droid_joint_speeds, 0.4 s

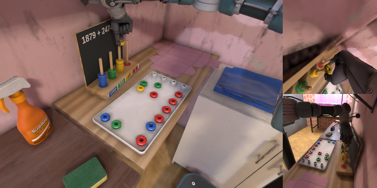R joints 96 5 -98 58 -116 101 -75, 677 -23 184, -5 -3 -100, 55 -83 0, 17, tips 15 24 124, 15 68 125, 7 45 63, -10 42 56, -22 42 51. Torso joints 686. Camera 170 425 457, 48 -59 -65, -74 -67 6

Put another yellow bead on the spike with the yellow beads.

[-0.02, -0.06, -0.01, -0.10, -0.01, -0.03, -0.03, 0.98, 0.000, 0.000, 0.000, 0.000, 0.000, 0.000, 0.000, 0.000, 0.000, 0.000, 0.000, 0.000, 0.000, 0.000, 0.000, 0.000]
